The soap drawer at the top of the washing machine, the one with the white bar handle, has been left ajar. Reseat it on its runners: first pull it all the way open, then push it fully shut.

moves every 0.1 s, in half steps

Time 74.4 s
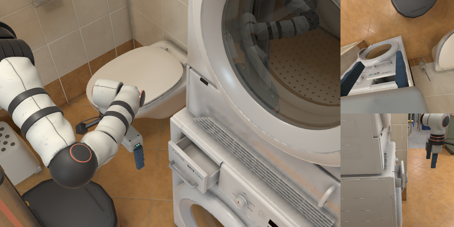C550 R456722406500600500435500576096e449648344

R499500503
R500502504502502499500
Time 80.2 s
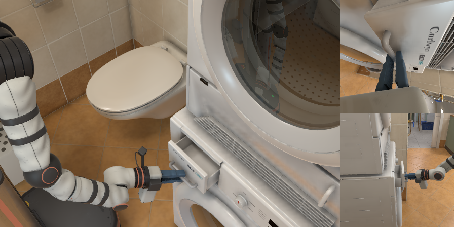C550 R503758401592531525526406522011e418688366

R501496502500500500500
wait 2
R490496492
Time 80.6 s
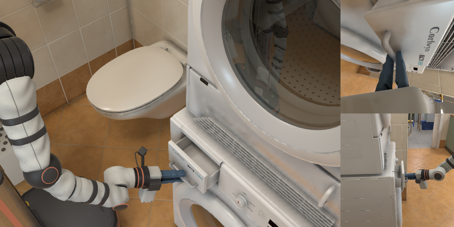C550 R503758401592531525526406522010e418688366

R476496480
R460496466
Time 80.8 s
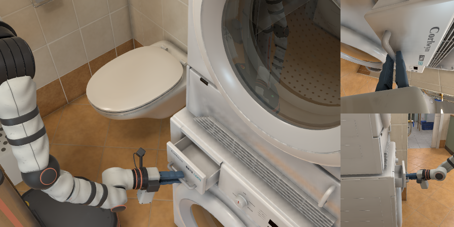C550 R501758400592532525526406522010e416688364

R449496457
R447496456
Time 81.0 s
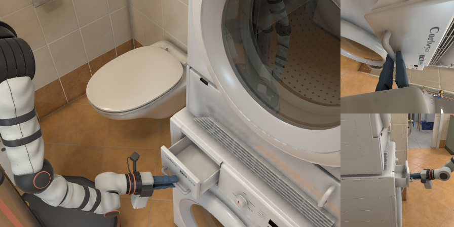C550 R496758395592532525526406522010e413686360

R449496457
R456496463
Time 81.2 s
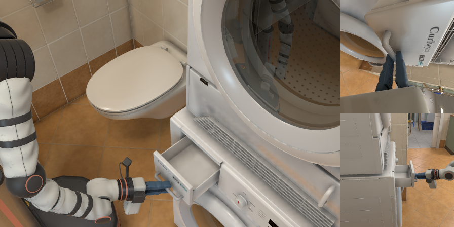C550 R490758391592532525526406522010e410684357

R464496470
R475496479
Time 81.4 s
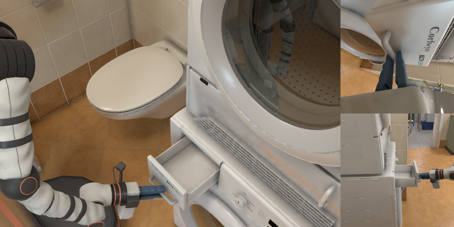C550 R487758387592532525526406522010e408683355

R480496485
R486496489
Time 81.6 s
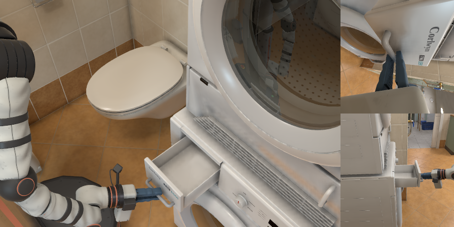C550 R485758386592532525526406522010e407682354

R488498492
R491498495
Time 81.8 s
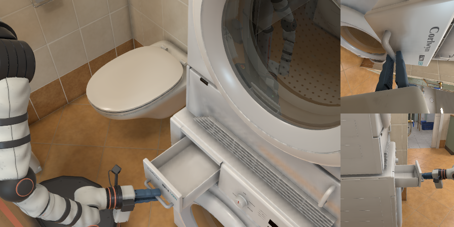C550 R484758385592531525526406522010e407682354

hold
hold
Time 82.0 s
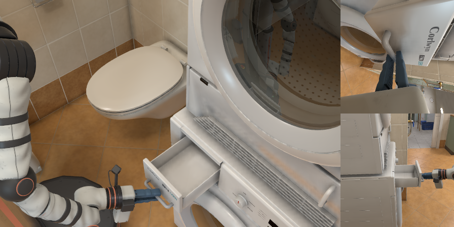C550 R484758385592531525526406522010e407682354

R505498506
R523498520
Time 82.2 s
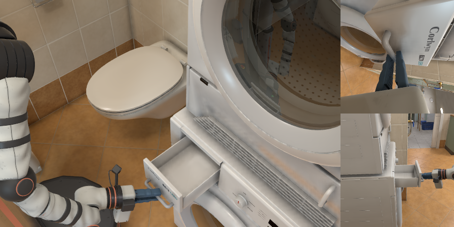C550 R485758386592531525526406522010e407682354

R544498539
R558498550
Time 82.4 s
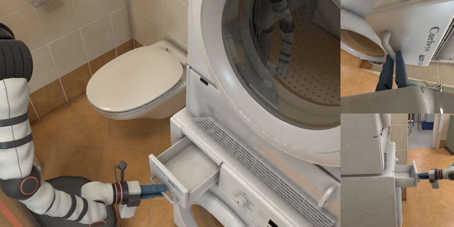C550 R490758390592531525526406522010e410684357

R563498555
R562498553
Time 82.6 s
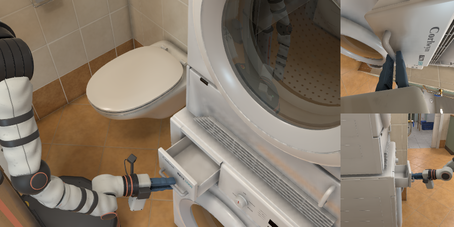C550 R497758396592531525526406522010e413686360

R559496552
R558496550
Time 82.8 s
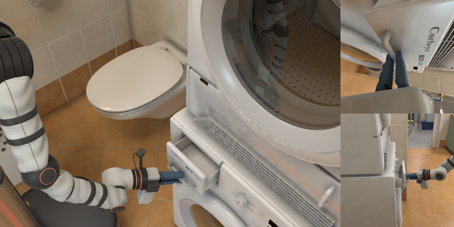C550 R503758402592531525526406522010e417688365

R551496544
R540496534
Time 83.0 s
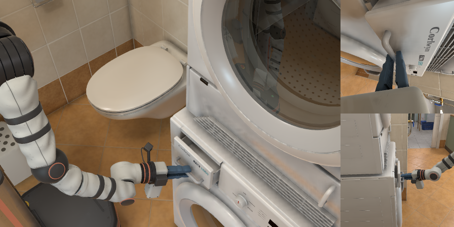C550 R509758406592531525526406523010e421689369

R529496524
R519496518
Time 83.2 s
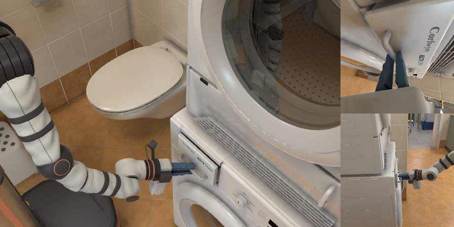C550 R511758409592531525526406523010e424690372

R514496511
R510496507
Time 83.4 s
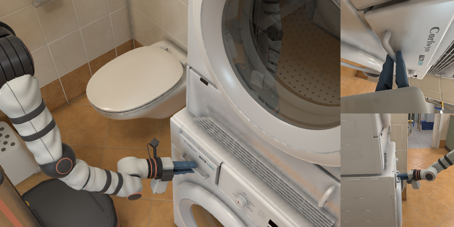C550 R513758410592531525526406523010e425690373

R507496506
R507496506
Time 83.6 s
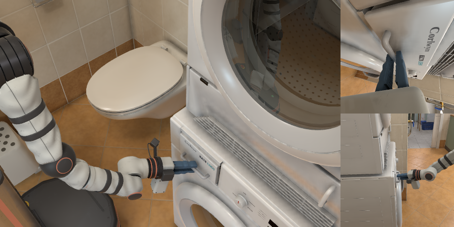C550 R513758410592532525526406523010e425690374

hold
hold
R506496504502500499540
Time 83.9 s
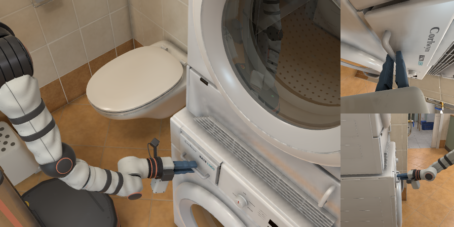C550 R513758410592532525526406523010e425690374

R506496504502500499540
R503496503502500499540
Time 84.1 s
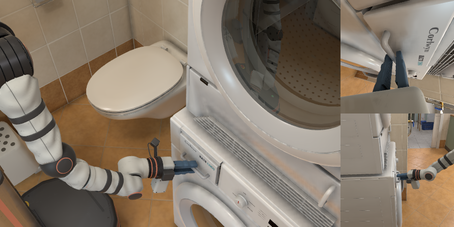C550 R513757410592532525526406522023e426690374

R500498500500500500532
R497498499
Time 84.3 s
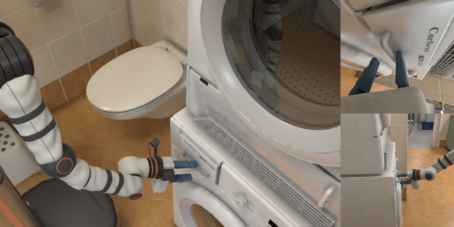C550 R513757410592532525526406522051e425690373

R497498499
R497496499
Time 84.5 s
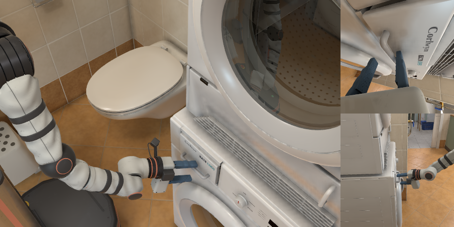C550 R513757410592532525526406522055e425690373

R496492500
R484486499
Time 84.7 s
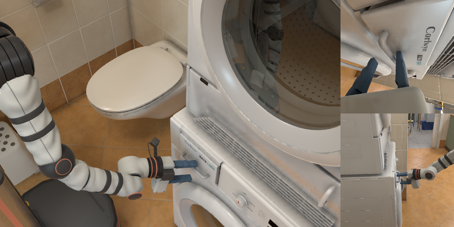C550 R513756409592532525526406522055e425690372

R467478495
R449468490
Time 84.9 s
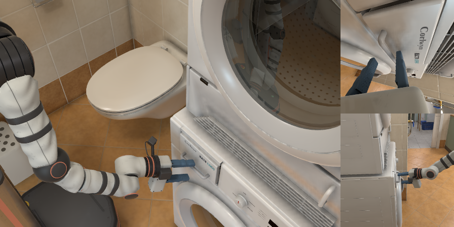C550 R510754409591532525527406522055e421689369

R434462486
R429462484
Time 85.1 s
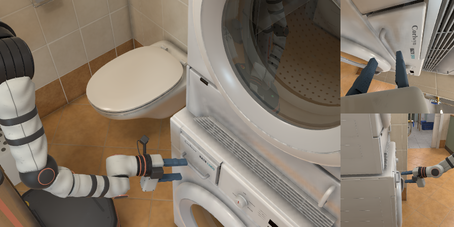C550 R503750407591532525527406522055e414688364

R434466486501500497500
R448476489
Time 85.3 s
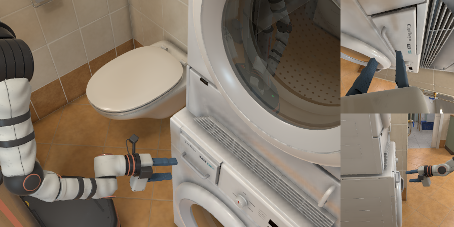C550 R495746406591532525527406522055e408685359

R464482493
R480490496
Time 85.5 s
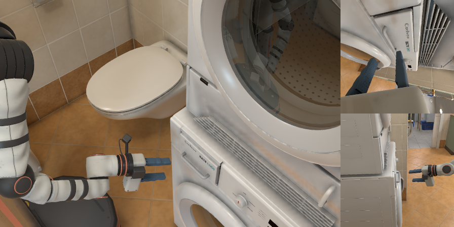C550 R491744404591532525527406522055e405684357

R491496500
hold
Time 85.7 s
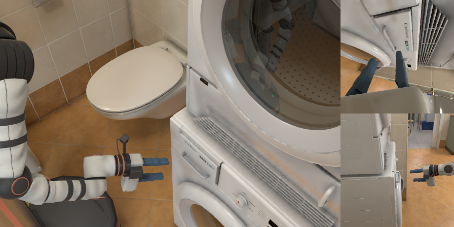C550 R490744404592532525526406522055e404683356

hold
hold
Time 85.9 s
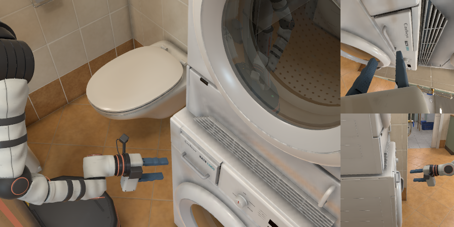C550 R490744404592531525526406522055e404683356

hold
hold
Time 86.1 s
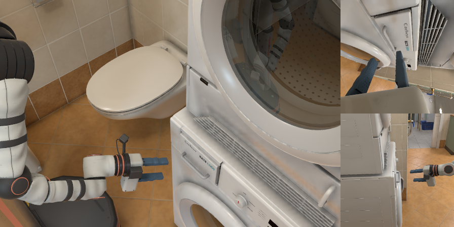C550 R490744404592531525526406522055e404683356

hold
hold
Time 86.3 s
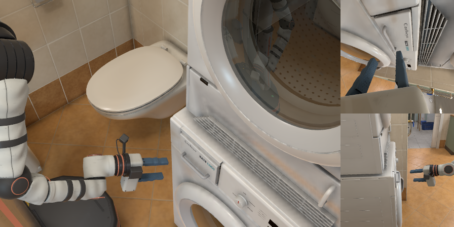C550 R490744404592531525526406522055e404683356

hold
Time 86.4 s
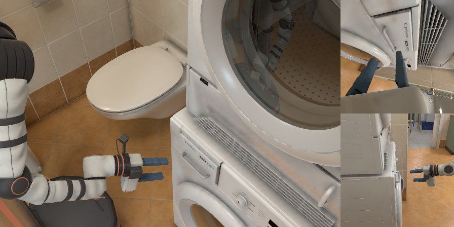C550 R490744404592531525526406522055e404683356

hold
hold
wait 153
done
